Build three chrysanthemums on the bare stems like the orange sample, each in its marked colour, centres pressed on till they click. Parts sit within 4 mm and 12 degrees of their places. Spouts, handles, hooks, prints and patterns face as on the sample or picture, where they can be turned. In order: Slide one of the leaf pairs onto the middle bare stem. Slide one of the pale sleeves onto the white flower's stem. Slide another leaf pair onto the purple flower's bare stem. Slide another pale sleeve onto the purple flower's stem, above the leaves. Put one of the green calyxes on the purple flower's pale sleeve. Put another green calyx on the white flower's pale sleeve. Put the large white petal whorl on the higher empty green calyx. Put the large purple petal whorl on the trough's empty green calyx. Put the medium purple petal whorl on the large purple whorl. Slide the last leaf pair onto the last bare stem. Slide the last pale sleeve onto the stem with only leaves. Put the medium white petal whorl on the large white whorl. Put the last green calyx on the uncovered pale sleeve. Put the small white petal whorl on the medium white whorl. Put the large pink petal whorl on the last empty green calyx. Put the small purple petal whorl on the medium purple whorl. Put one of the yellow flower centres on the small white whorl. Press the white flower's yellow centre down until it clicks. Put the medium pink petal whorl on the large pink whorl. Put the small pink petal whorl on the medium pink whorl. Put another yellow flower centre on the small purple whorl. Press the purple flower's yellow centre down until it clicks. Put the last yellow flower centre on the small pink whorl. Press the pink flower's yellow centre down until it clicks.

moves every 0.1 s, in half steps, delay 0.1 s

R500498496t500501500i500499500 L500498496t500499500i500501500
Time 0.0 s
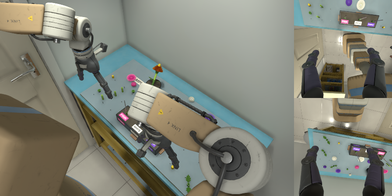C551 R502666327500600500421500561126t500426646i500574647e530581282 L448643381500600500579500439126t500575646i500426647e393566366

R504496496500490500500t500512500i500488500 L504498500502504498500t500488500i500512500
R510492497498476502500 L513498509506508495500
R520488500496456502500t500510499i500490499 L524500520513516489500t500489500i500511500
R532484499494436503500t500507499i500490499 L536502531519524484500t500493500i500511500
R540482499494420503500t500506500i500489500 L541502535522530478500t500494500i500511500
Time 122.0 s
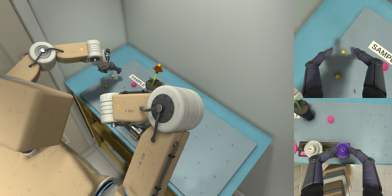C551 R500683364536587535569500428026t500479646i500521647e510591315 L441714472505587550599500489051t500534647i500466647e394635412

R500512498 L498502496t500488500i500512500
R498514496 L498504496t500496499i500505499
R498514496 L498506496t500493498i500510498
R500510498 L498506496t500497499i500502499
R500504498 L498506498t500494499i500506499
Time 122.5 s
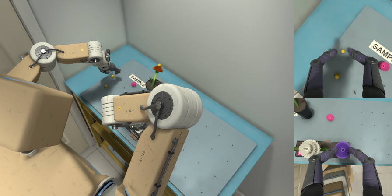C551 R500687364536587535569500428026t500478646i500521647e510593317 L442716472505587550599500489024t500520645i500480646e394636412

L498508498t500502501i500498501
L500508498t500499500i500503500
L500510496t500502501i500499501
L498510496
L498510496
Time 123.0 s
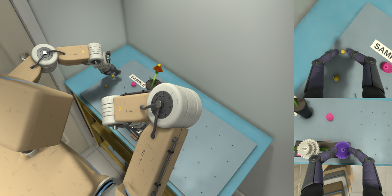C551 R500687364536587535569500428025t500478646i500521647e510593317 L442719472505587550599500489021t500519646i500482646e394638412

L498508498
L498506498
L498504498
L498504496
L500502496
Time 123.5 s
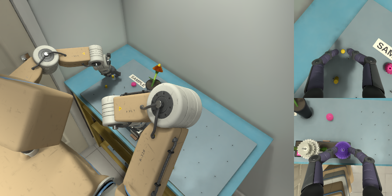C551 R500687364536587535569500428025t500478646i500521647e510593317 L441722472505587550599500489022t500520646i500481647e394639412

L500500496
hold
hold
hold
R500498498500498500500t500503499i500496499 L498498498500498500500t500495500i500505500
Rt500499500i500499500
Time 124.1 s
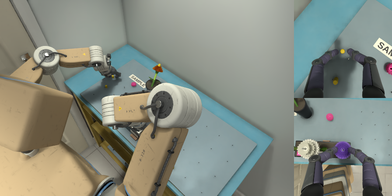C551 R500687364536587535569500428025t500478646i500521647e511593317 L442722472505587550599500489022t500519646i500481647e395640412

Rt500498500i500502500 L498496496500498500500t500494500i500505500
R500496498t500496500i500505500 L498496496t500495500i500505500
R498484498t500490500i500512500 Lt500495500i500505500
R500472502500496500500t500486500i500516500e501486482 Lt500499500i500501500
R510474525500488500500t500491500i500510500 Lt500496498i500506497
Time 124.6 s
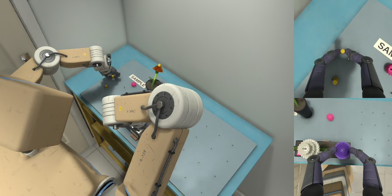C551 R500686364535587535570500429036t500473646i500526647e511593317 L442722472505587550600500491009t500512647i500486647e395640412

R524488550500480500500 L498494498t500495497i500509496
R534508571500474500500 L498482498
R541524584500470500500 L500466494500502500500t500494498
R541534586502468498500 L508452475500510500500
R539540581504468498500 L518446453500520500500
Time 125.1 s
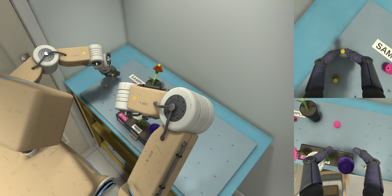C551 R508686381527587540583500444055t500464646i500535647e520600318 L442718471505587550599500489008t500512646i500487646e393636412

R537546581504468500500e530556525 L526442432500528500500
R538548579502468500500 L531444420500532500500
R536554579502466500500 L535446411500534500500
R534558575502466500500e526580530 L537450411500536500500
R529560563502470500500e522580526 L537450411498536502500
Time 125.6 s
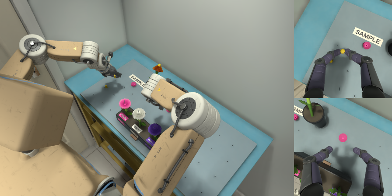C551 R517700402515587547595500470055t500464646i500535647e526615324 L450705453518586547593500464008t500511646i500487646e387624412

R524560548502474500500e510568525 L538450409498534502500
R513554531502478500500 L538452407498534500500
R507542517504484500500 L537456411498534500500
R502530506 L540456409498536500500
R500518500502496500500 L540456409500536500500
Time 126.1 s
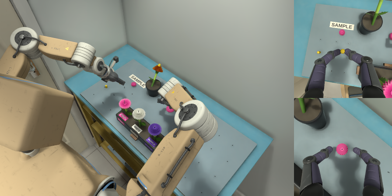C551 R522713412505587549599500489055t500464646i500535647e528627328 L461693430532586539578500437008t500511646i500487646e388615408

L538456409500534500500
R496500498 L537458411500534500500
L539460411498534500500
L539462411498534500500
L540462409498534500500
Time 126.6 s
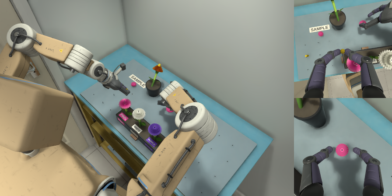C551 R522715412505587550599500490055t500464646i500535647e528628329 L472683407542586528555500416008t500511646i500487646e393608402

L537464411500534500500
L537468415500532500500
L532476426500528500500
L525486440498522500500
L518494453498516500500
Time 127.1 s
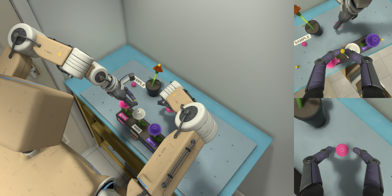C551 R522715412505587550599500490055t500464646i500535647e528628329 L481676387547587517532501405008t500511646i500487646e399605396

L510502473500510498500
L503508490
hold
L496502500498500500500
hold
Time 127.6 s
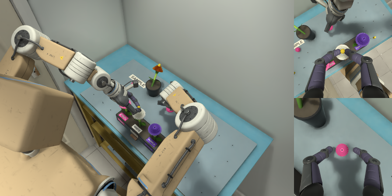C551 R522715412505587550599500490055t500464646i500535647e528628329 L484677381549586512524500403008t500511646i500487646e401606394

hold
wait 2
L496498500
L496498502
hold
hold
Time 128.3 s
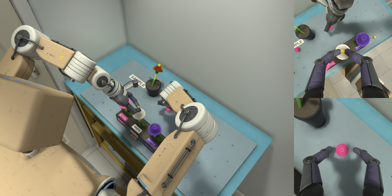C551 R522715412505587550599500490055t500464646i500535647e528628329 L483677381549587512524500403008t500511646i500487646e401606395

hold
L496504500
L494510502
L494514502
L496512500
L498510498
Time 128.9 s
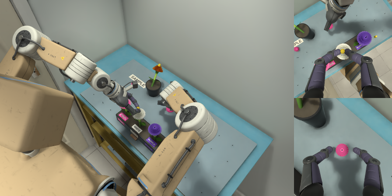C551 R522715412505587550599500490055t500464646i500535647e528628329 L483680382549587512524500403008t500511646i500487646e401608396

L498508498
hold
hold
hold
Lt500496498i500506498
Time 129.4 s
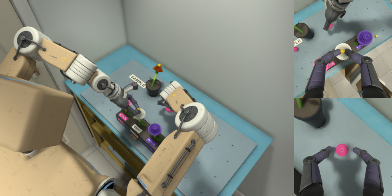C551 R522715412505587550599500490055t500464646i500535647e528628329 L483681381549587512524500403007t500511646i500487646e402608396

L496500500502498500500t500499499i500502499
Lt500501500i500499500
Lt500503500i500497500
L496492498t500505500i500494500
R496496500 L496484498t500508500i500493500
